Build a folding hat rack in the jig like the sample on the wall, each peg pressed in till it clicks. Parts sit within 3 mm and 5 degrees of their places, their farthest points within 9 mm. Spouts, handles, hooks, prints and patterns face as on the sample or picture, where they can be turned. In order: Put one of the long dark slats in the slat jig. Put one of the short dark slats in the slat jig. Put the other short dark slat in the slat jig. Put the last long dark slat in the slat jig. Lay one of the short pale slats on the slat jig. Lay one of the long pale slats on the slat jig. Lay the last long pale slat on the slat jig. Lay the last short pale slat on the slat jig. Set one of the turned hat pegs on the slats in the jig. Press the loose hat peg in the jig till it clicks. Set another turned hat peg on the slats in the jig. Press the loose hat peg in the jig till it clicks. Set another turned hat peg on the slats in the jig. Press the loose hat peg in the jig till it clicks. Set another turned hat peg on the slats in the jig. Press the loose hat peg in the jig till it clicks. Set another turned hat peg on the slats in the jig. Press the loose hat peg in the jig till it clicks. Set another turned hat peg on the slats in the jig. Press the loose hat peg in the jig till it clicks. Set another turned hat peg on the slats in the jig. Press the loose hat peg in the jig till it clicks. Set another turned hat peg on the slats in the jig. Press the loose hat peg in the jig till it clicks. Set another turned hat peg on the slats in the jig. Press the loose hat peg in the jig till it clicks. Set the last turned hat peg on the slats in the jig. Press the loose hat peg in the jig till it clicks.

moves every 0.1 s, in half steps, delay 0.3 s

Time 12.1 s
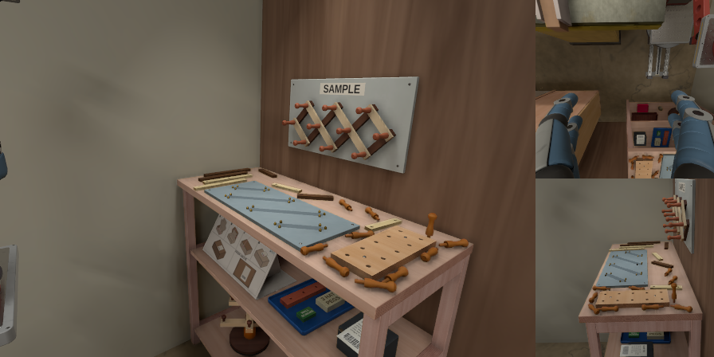C516 R451517288500600500440500580126t518426647i518574647m482574647r482426647e378443346

hold
B503500501
B511500502
B522500505
B532499507
B542499509
B550499511
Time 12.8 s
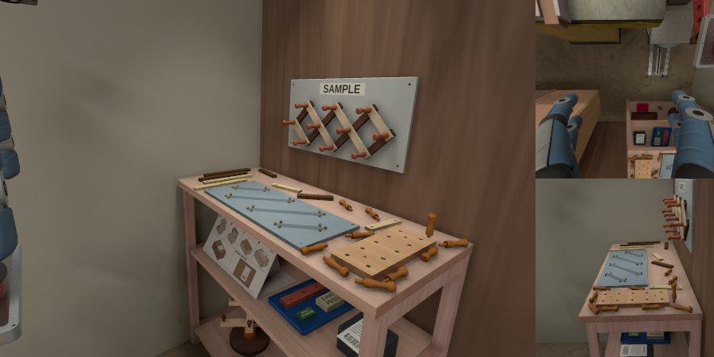C516 R454517291500600500440500580126t518426647i518574647m482574647r482426647e379443348

B557498513
B561497514
B565496514
B566496515
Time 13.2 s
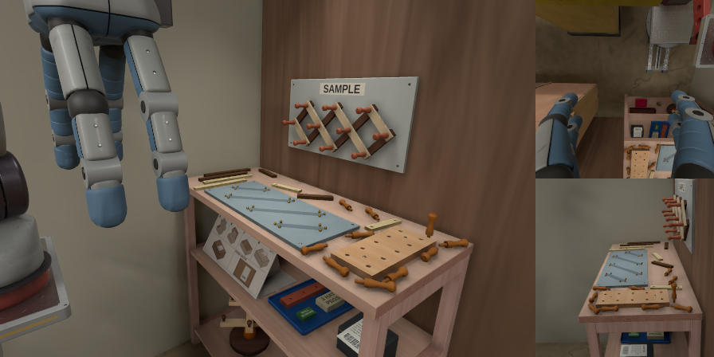C516 R473517309500600500437500578126t518426647i518574647m482574647r482426647e397443364

B566495515
B564494514
B560494513
B555494513
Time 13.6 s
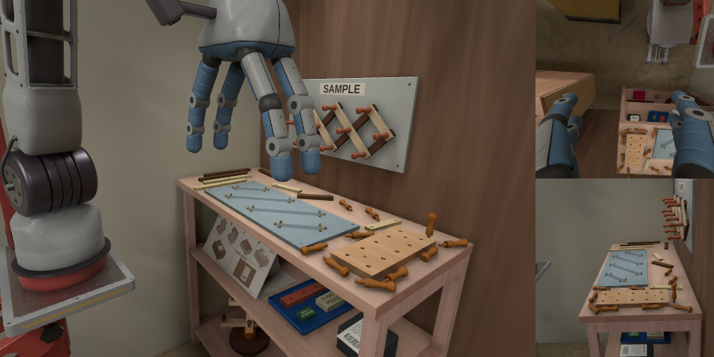C516 R497517333500600500434500575126t518426647i518574647m482574647r482426647e419443385

B548495511
B539495509
B529495507
B520497505
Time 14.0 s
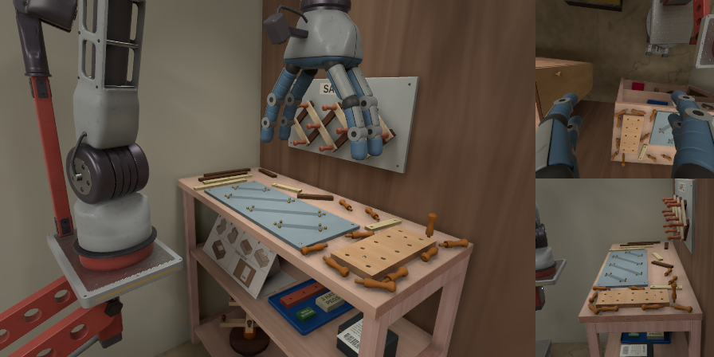C516 R517517354500600500431500572126t518426647i518574647m482574647r482426647e437443402

B510499502
hold
hold
hold
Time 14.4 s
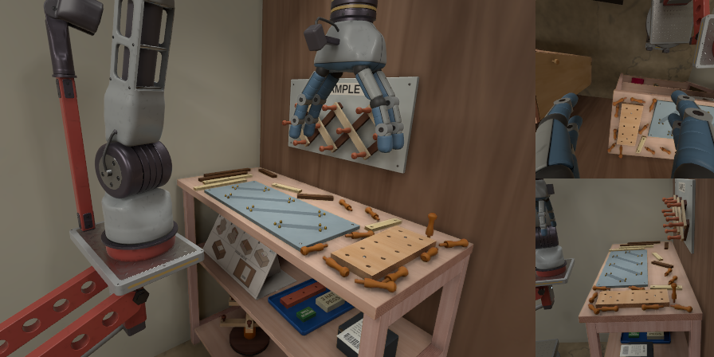C516 R525517362500600500430500571126t518426647i518574647m482574647r482426647e445443409

hold
R496504513t500501500
R490508528t500504500i500496500m500496500r500504500
R480516554500502500500t500507500i500493500m500493500r500507500
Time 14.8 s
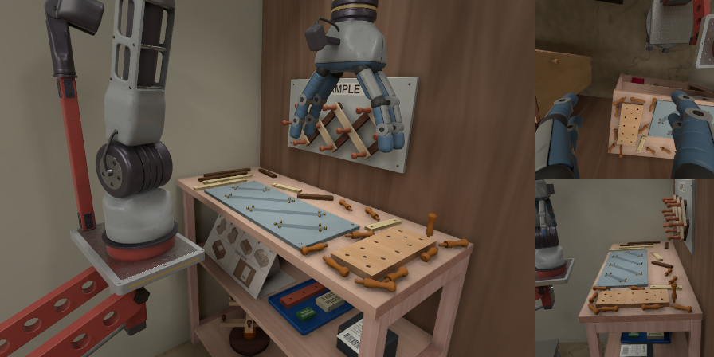C516 R525517361500600500430500571126t518426647i518574647m482574647r482426647e444443409

R472524575t500509500i500490500m500490500r500510500
R465528597500502500500t500510500i500490500m500490500r500510500
R463534609500502500500t500509500i500489500m500489500r500511500
R459534614500502498500t500507500i500489500m500489500r500511500
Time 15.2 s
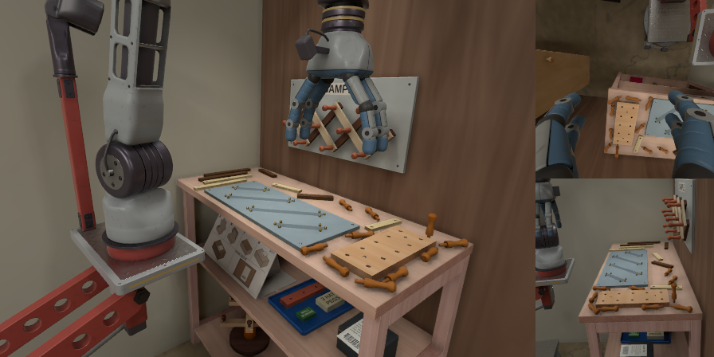C516 R521520373500600500430500572117t518433647i518566647m482566647r482434647e438441414

R457534614500504500500t500505500i500489500m500489500r500511500
R457534614t500505500i500489500m500489500r500511500
R459536614502502500500t500506500i500489500m500489500r500511500
R457536614502502500500t500508500i500489500m500489500r500511500
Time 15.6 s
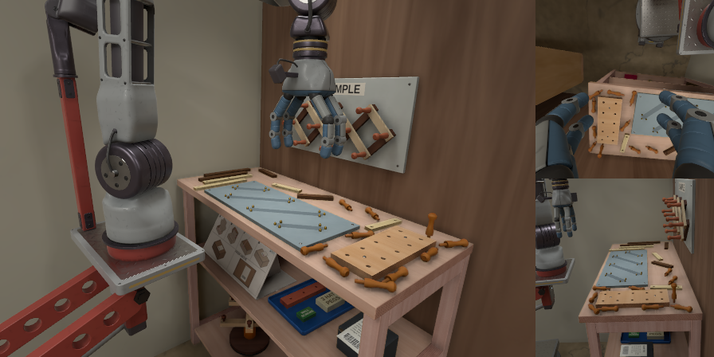C516 R513528397500600499432501573093t518444647i518553647m482553647r482447647e425440421

R457536614500504500500t500508500i500489500m500489500r500511500
R459534614t500509500i500489500m500489500r500511500
R460534616502502500500t500509500i500488500m500488500r500512500
R460536616502502500500t500509500i500488500m500488500r500512500
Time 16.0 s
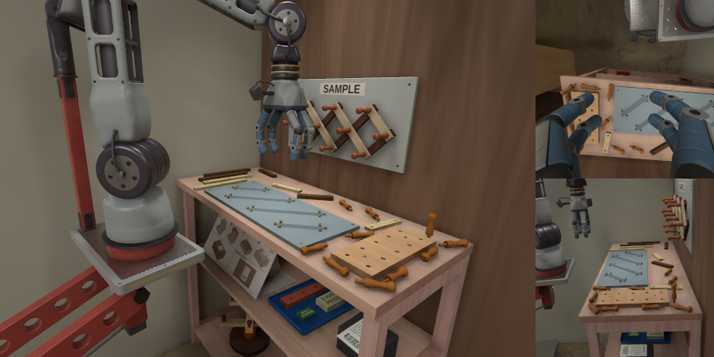C516 R504536422501600498433502575072t518452647i518540647m482540647r482460647e416440422

R460536616502502500500t500509500i500494500m500494500r500506500
R460536616502504500500t500509500i500495500m500495500r500505500
R460534616t500510500
R458534616502502502500t500504499i500493498m500493498r500506498
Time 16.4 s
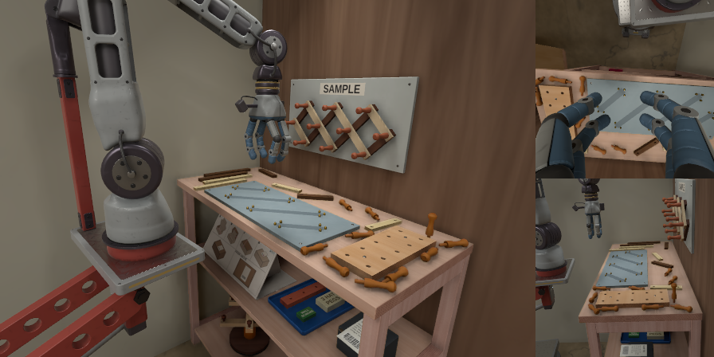C516 R496543447501600497435503576048t518463647i518527647m482527647r482473647e416440419

R458536616502502502500t500515495i500477492m500477492r500523492
R460536616502504500500t500503500i500500499m500500499r500500499
R460536616t500506499i500496499m500496499r500505499
R460536618t500497502i500512504m500512504r500488504
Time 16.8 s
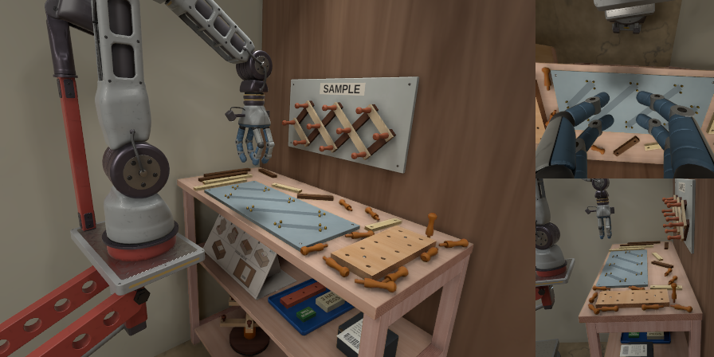C516 R487551472502600497436503577028t518474646i518518645m482518645r482481645e424440423

R460536618502502502500
R460536616500504502500r500493502
R460536618500504500500
R460538618i500501500m500501500
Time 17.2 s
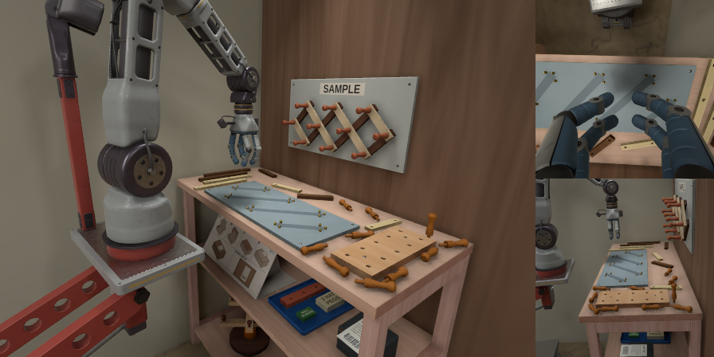C516 R479559497502600497438504578029t518477646i518522646m482522646r482478646e433441436

R460538618502502500500
R462536617
R462536615502502500500
R460536616502504500500
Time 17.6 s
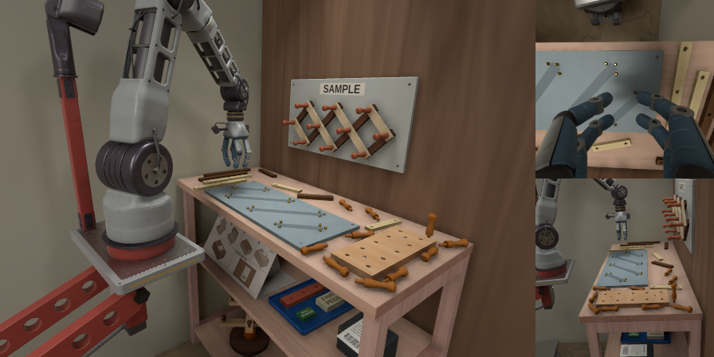C516 R470567522502600496440504580032t518476646i518524647m482524647r482476647e438447456

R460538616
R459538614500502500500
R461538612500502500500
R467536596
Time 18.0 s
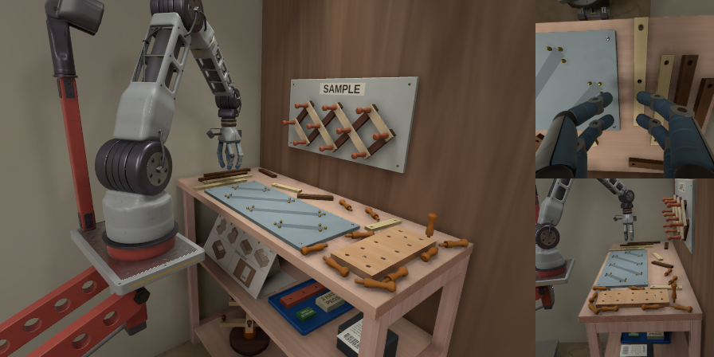C516 R462574547503600496441505581032t518476646i518524647m482524647r482476647e438456476

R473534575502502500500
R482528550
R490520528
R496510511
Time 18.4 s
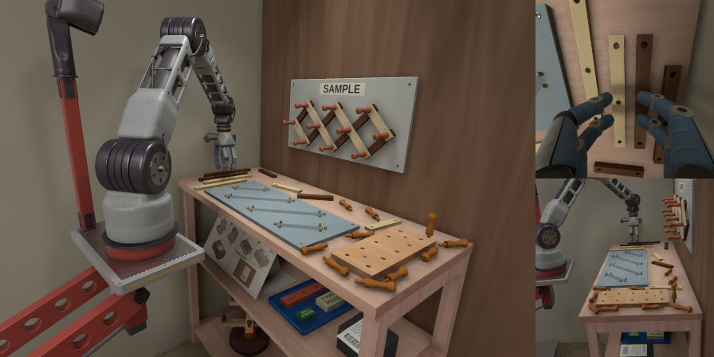C516 R455582568503600496443505582032t518476646i518524647m482524647r482476647e437469493

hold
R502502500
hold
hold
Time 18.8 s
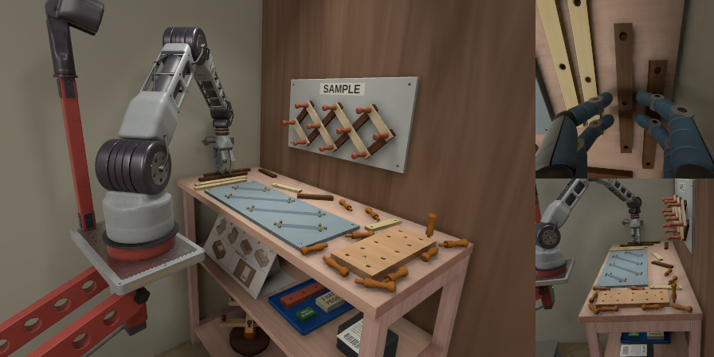C516 R453585572503600496443505582032t518476646i518524647m482524647r482476647e436472496

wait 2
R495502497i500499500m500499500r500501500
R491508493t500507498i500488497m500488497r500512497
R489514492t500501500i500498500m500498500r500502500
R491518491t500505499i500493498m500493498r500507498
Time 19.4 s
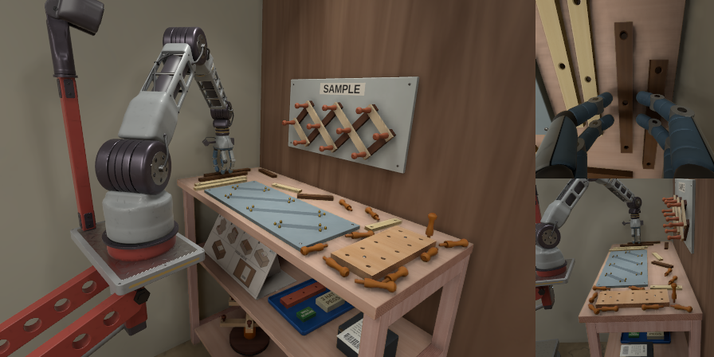C516 R453585572503600496443505582032t518476646i518524647m482524647r482476647e436472496

R493520493t500499501i500503501m500503501r500496501
R498518498t500499501r500497501
R500514500i500504501m500504501
R500510500
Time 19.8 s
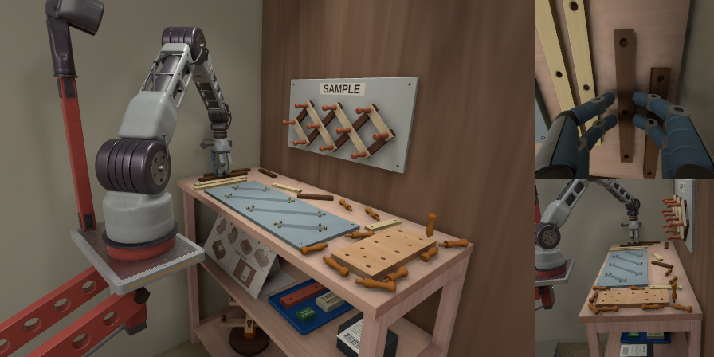C516 R451589570503600496443505582021t518480646i518518645m482518645r482482645e436472497

R500506500
hold
hold
R505504503t500498500i500503501m500503501r500498500
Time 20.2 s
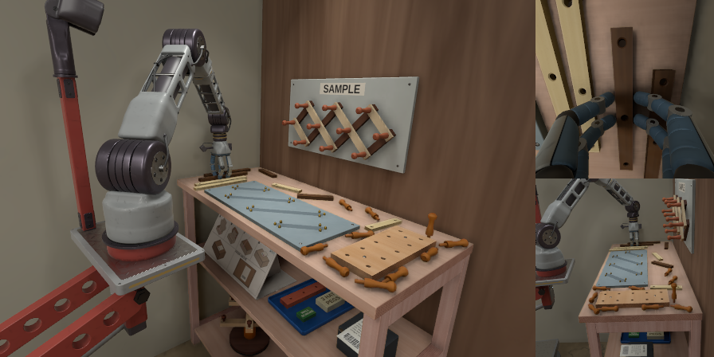C516 R451591570503600497443504582026t518479647i518520646m482520646r482479647e436473497

R509504507i500504501m500504501
R512504510t500499500r500499500
R510502511i500504501m500504501
Ri500504501m500504501
R502504502
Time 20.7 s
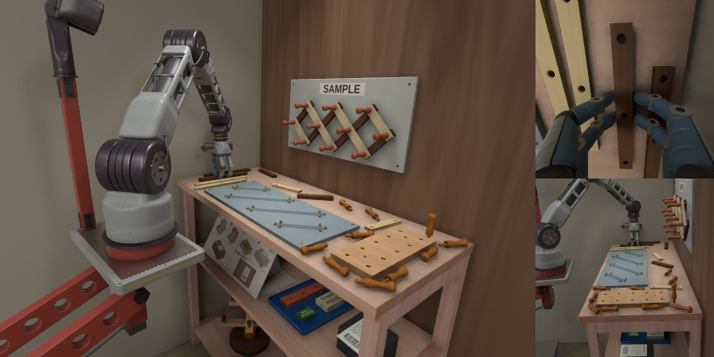C516 R453591571503600497443504582029t518477647i518521646m482522646r482477647e436474498

Ri500504502
hold
Rt500502500i500501501m500501501r500502500
Rt500505500i500496501m500496501r500505500
Rt500505500i500495500m500496500r500505500
Rm500495500
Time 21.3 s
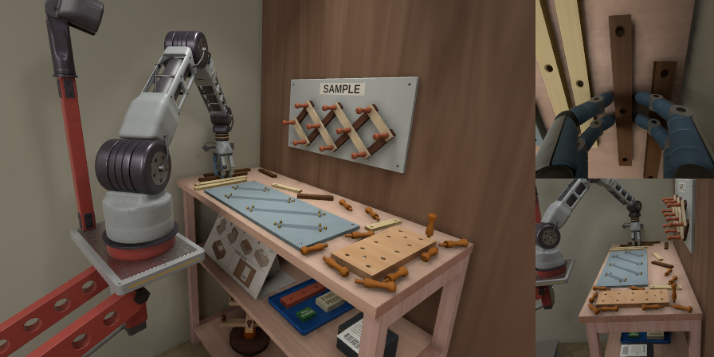C516 R453591572503600497443504582029t518477647i518522646m482523646r482477647e437474498

Rt500513495i500480493m500480493r500519493
Rt500524488i500466482m500466482r500534482
Rt500524488i500466482m500467482r500534481
Rt500519492i500473488m500474488r500527487
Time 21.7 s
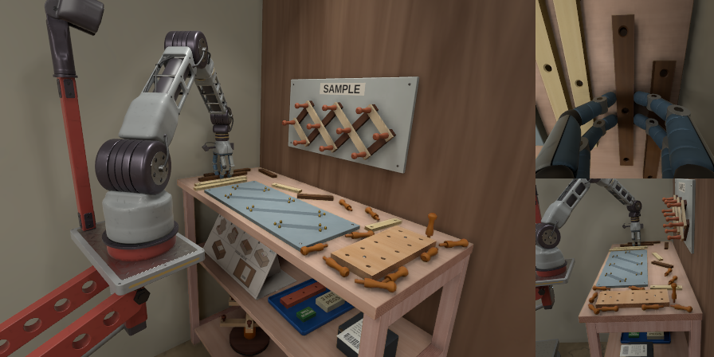C516 R453591572503600497443504582020t518483646i518519646m482519646r482482647e437474499

R500504500t500516493i500477490m500477490r500524489
Rt500515494i500479491m500479491r500522490
R500504500500498500500t500514494i500480492m500481492r500520491
Rt500513495i500481493m500482493r500519492
Ri500482493m500483493
R500498500r500519492
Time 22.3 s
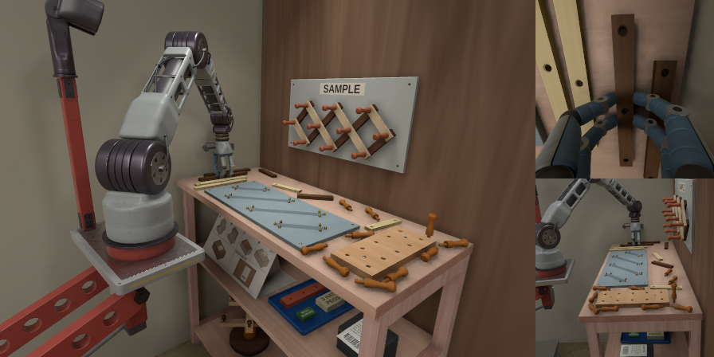C516 R453591572503600497442504582018t518483646i518517646m482517646r482483646e437474499

R500492498t500512495
R502480498
R503470493500502498500i500483494m500484494r500518493
R513466478500506500500
R524470458500512500500
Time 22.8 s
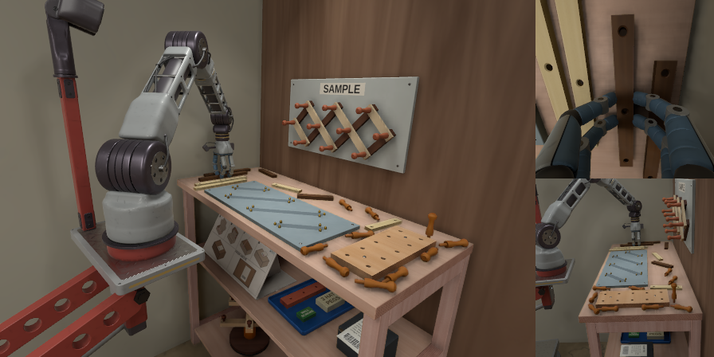C516 R453590572503600497442504581018t518483646i518518646m482518646r482483646e437473498

R538478433500520500500r500517493
R547488416500526500500
R555492402498530500500
R559494398498532500500
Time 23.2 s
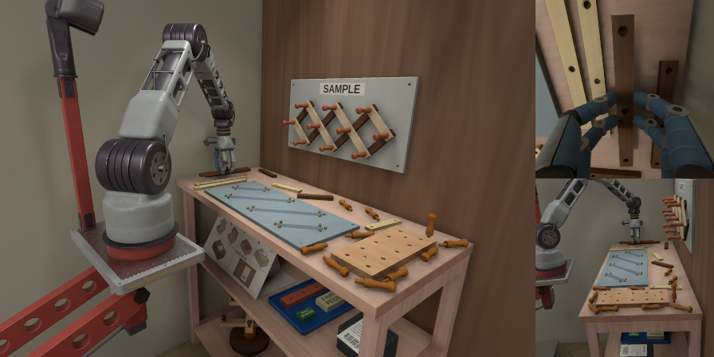C516 R456584567503600497446504584019t518483646i518518646m482518646r482483646e438469493

R558496396500532500500
R556496396500532500500
R559496398498532500500
R559496398498532500500
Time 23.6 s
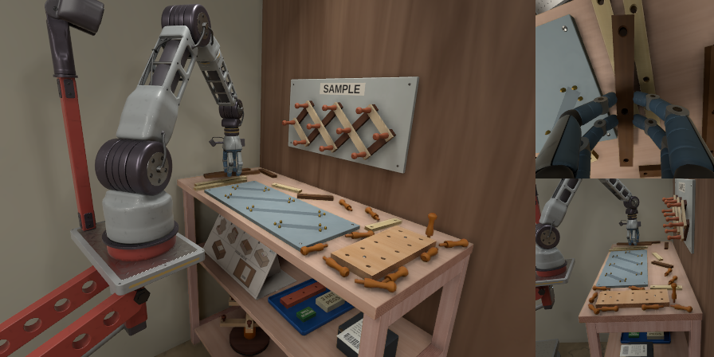C516 R469582543502600496468504595019t518483646i518518646m482518646r482483646e443457477

R558496396498532500500
R557496398498532500500
R552500407498528500500
R544502420498524500500
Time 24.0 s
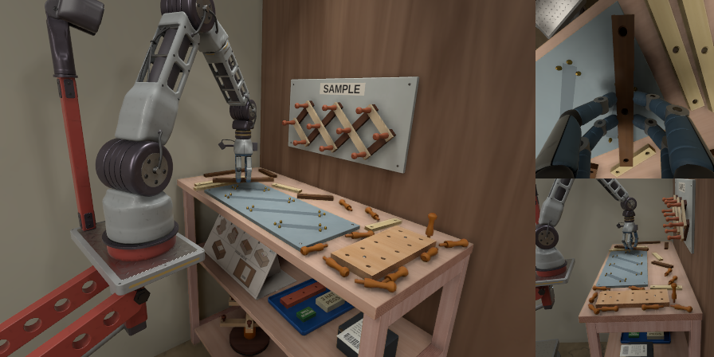C516 R481581520500600496492504600019t518483646i518518646m482518646r482483646e448452463

R533504442498518498500
R520506462500512498500
R509506482
hold
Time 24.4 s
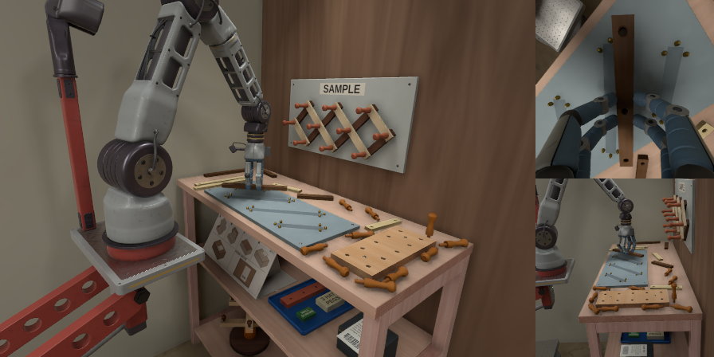C516 R491581501498600496512505599019t518483646i518518646m482518646r482483646e451449455

R500502500
R500500500498500500500
hold
hold
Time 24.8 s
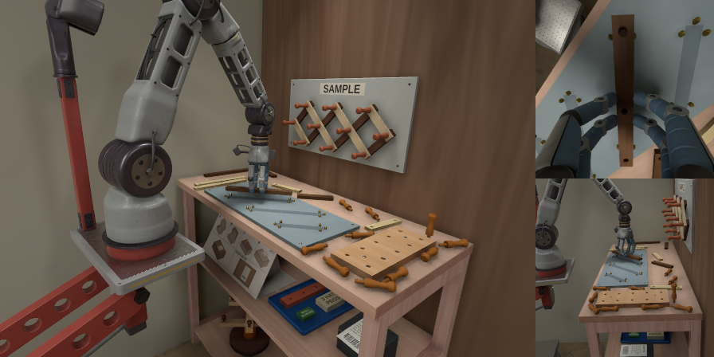C516 R493582498499600496516504599019t518483646i518518646m482518646r482483646e451449454

hold
R500504500502500500500
R502510498
R501514496502498500500
R501518496
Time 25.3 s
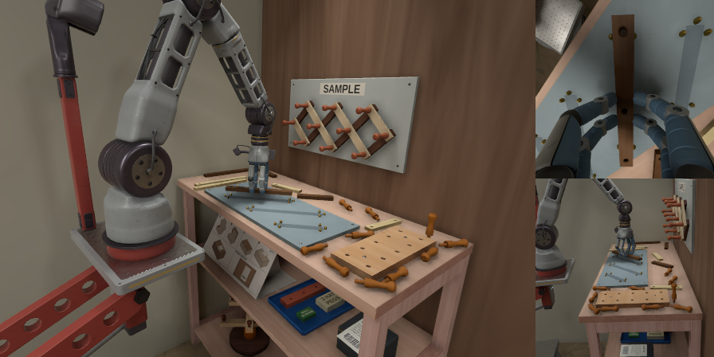C516 R493582498499600495516505599019t518483646i518518646m482518646r482483646e451449454

R502518498
R500516500
R500510500
R500508500
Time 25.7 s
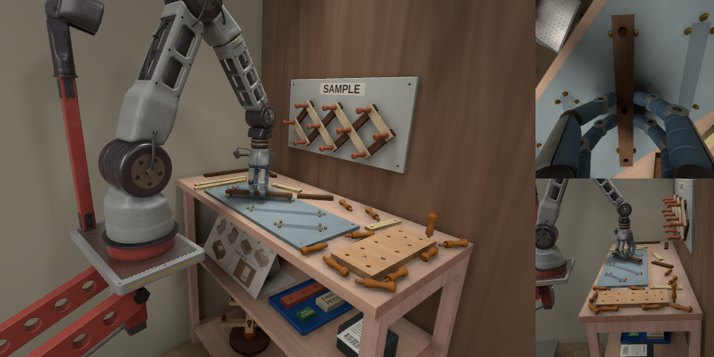C516 R493586497499600496515504599019t518483646i518518646m482518646r482483646e453450456

hold
hold
hold
Rt500506498i500491497m500492497r500508497
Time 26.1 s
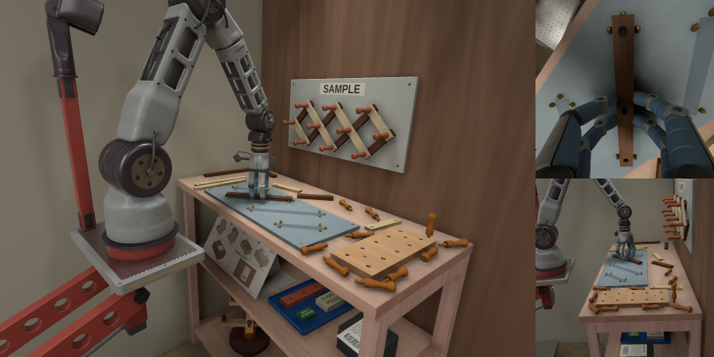C516 R493588497499600496515504599019t518483646i518518646m482518646r482483646e454451457

Rt500499500i500499500m500499500r500501500
Ri500501500m500501500r500499500
hold
Rt500500499i500501500m500501500r500500499
Rt500499500i500501500r500499500
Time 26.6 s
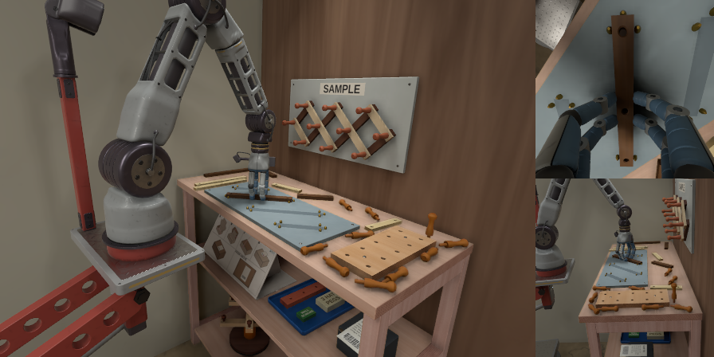C516 R493588497499600496515504599021t518482646i518519646m482519646r482482646e454451457

Rt500496500i500504500m500504500r500496500
Rt500496500i500505500m500505500r500496500
Ri500504500m500503500
Rt500499500i500501500r500499500
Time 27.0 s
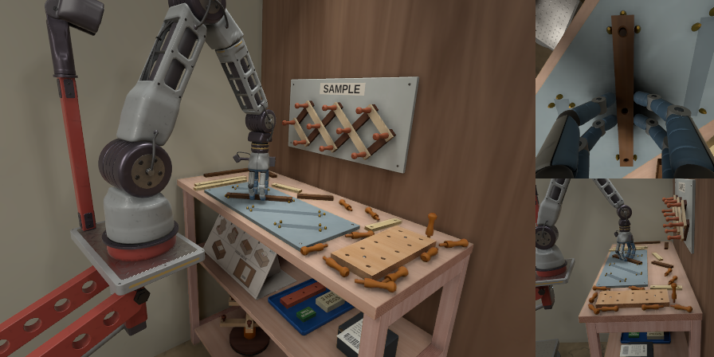C516 R493588497499600496515504599025t518480646i518521646m482521646r482480646e454451457

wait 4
R500498500
R500496500
R500488502r500499500
R501482508502502500500t500499500
R502480524502508500500i500501500m500501500r500498500
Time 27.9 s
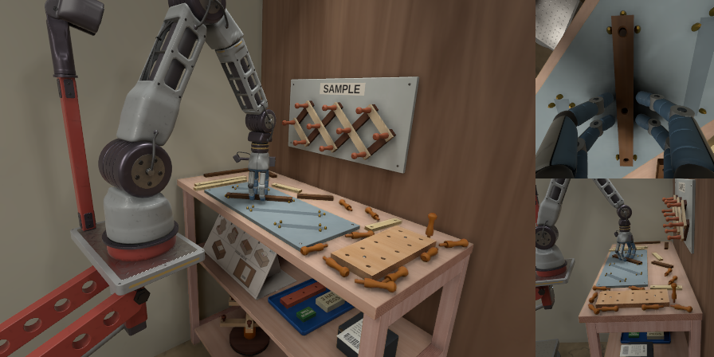C516 R493588497499600496515504599030t518477646i518524646m482524646r482477646e454451456

R504482550500514500500
R504486578500522498500
R506492604502530498500
R510496624502534498500
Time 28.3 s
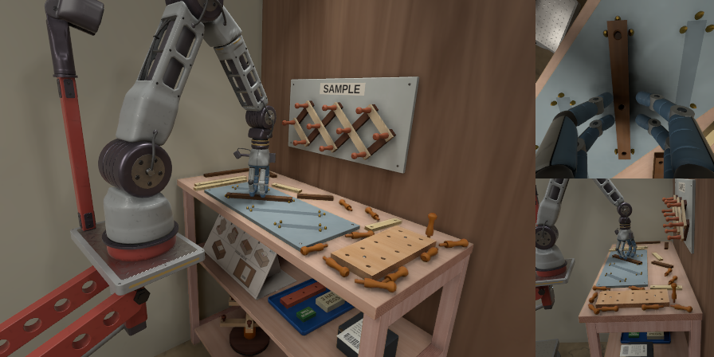C516 R493584501499600497519503598031t518476646i518524646m482524646r482476646e453451457

R511500630502536498500
R509500632504536497500
R509498632506536497500
R509500632504536497500
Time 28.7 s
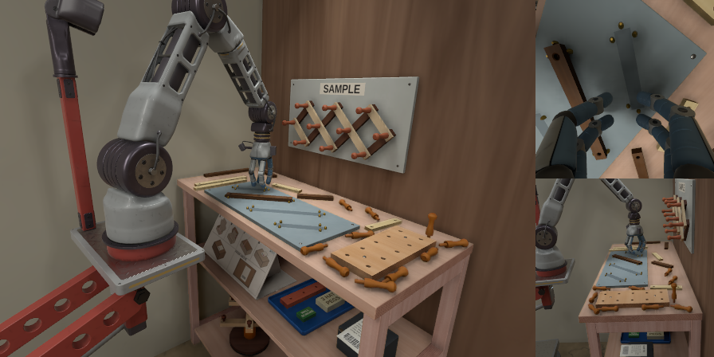C516 R496582524500600497541502591032t518476646i518525646m482524646r482475646e456458471

R509500632504538497500
R509500632504538497500
R509498632506536497500
R509504622506532497500
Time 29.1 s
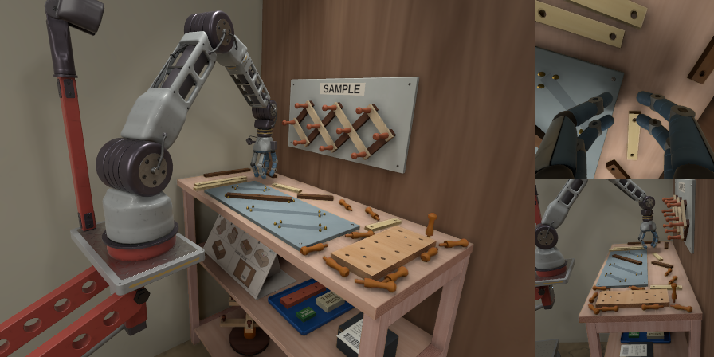C516 R498582553502600499564500577032t518476646i518525646m482524646r482475646e458470487

R506508602504528499500
R506510574504522499500
R503510546504514499500
R502508524
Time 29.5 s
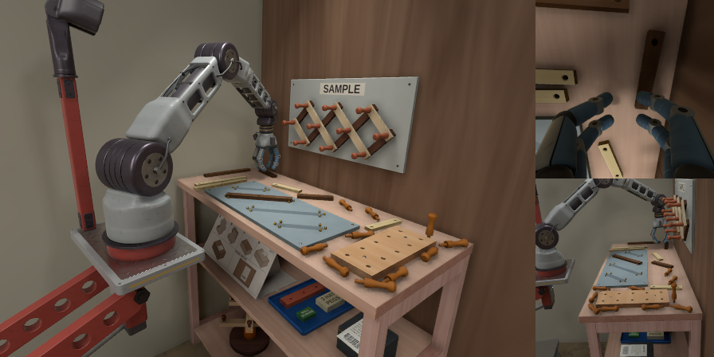C516 R501582580503600500582497557032t518476646i518525646m482524646r482475646e460488503

R502506510
R502502502
hold
hold
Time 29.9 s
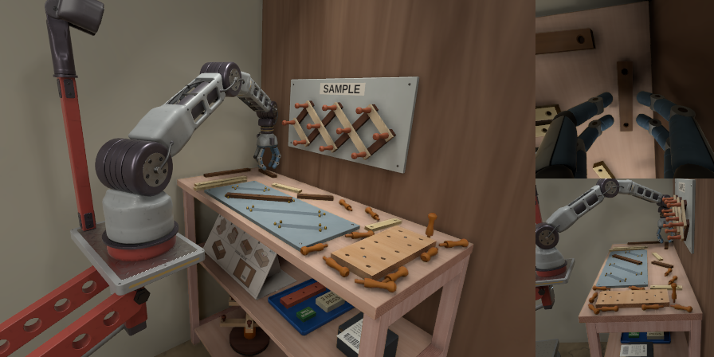C516 R501584589503600501587497550032t518476646i518525646m482524646r482475646e461495507

hold
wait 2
R500508500498500502500i500499500
R498516500497500505500t500506499i500490498m500491498r500509498
R498526500t500500501i500499500m500499500r500500501
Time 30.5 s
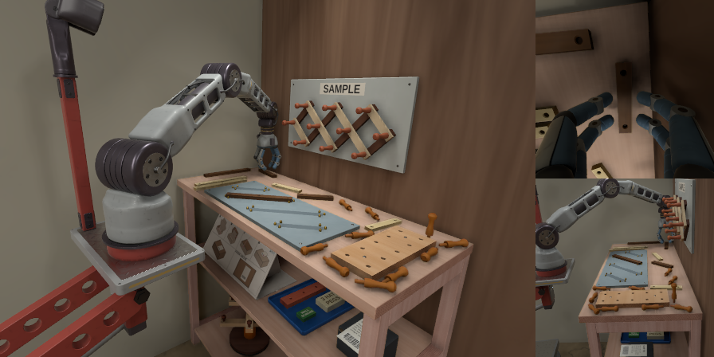C516 R502584589503600502587496550032t518476646i518525646m482524646r482475646e461495506

R498528500499500504500t500504499i500493498m500493498r500506498
R500524500t500498501i500504501m500503501r500497501
R500516500i500503501
hold
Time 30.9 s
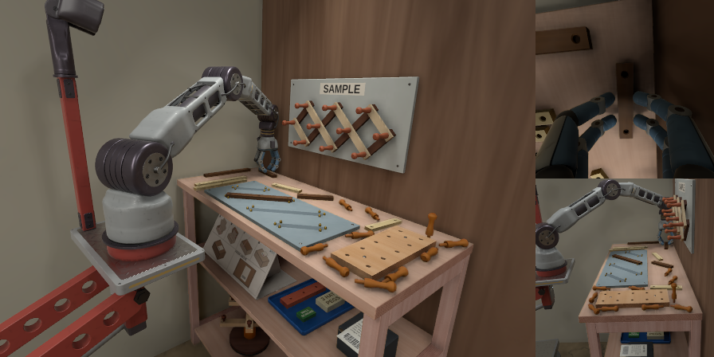C516 R501589590500600500587500550025t518479646i518520646m482520646r482479646e462499508

hold
Rt500499500
hold
Rt500501500i500499500m500500501r500500501
R500504500t500505500i500496500m500496500r500504500
hold
Rt500506498i500492497m500491497r500509497
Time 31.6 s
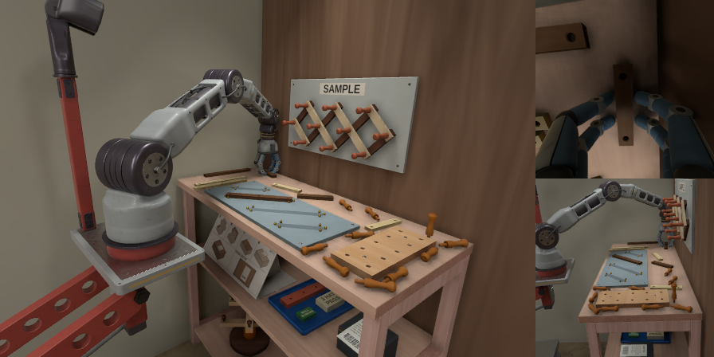C516 R501591589500600500587500550028t518478647i518522646m482522646r482478646e463499508

Rt500518492i500474488m500473488r500527488
Rt500527486i500462478m500463479r500537479
Rr500536480
Ri500465480
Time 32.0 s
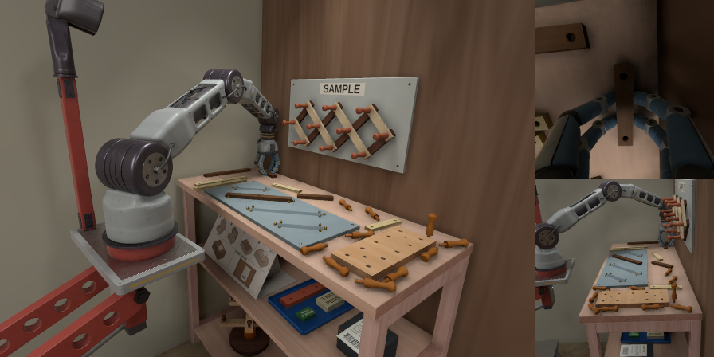C516 R501591589500600500587500550019t518482646i518517645m482517645r482482645e463500508

Ri500465481m500466481r500535481
R500498500r500534481
R500494498
R499484494500498500500
R498478486500494500500
R492476465500486500500
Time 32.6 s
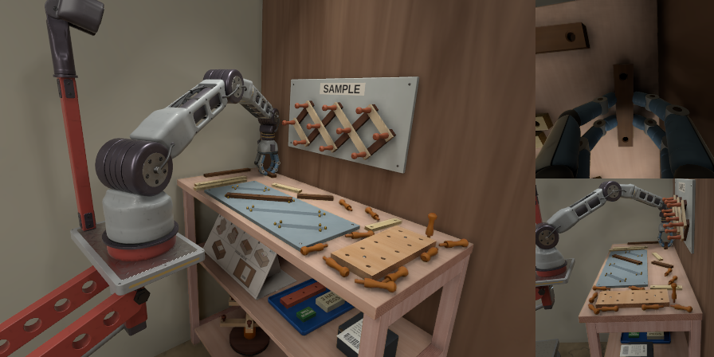C516 R501591589500600500587500550017t518483645i518517645m482517645r482483645e463499508

R486478439500476500500t500524488i500466482m500467482r500533482
R480480410500464500500
R474486389500456500500
R472488375500452500500
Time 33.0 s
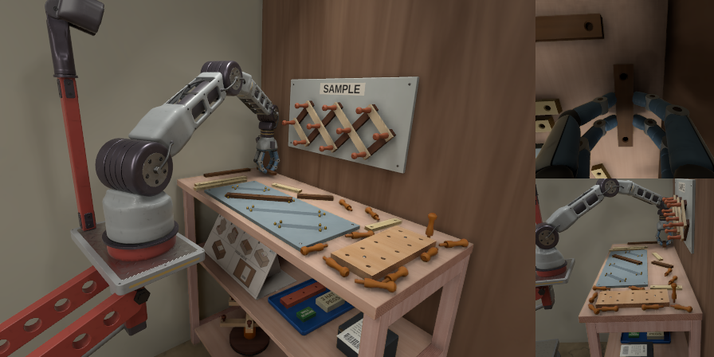C516 R500587584500600500583500556017t518483645i518517645m482517645r482483645e462493505

R471490371498450500500
R471490369498450500500
R469490371498450500500
R473494381498454500500
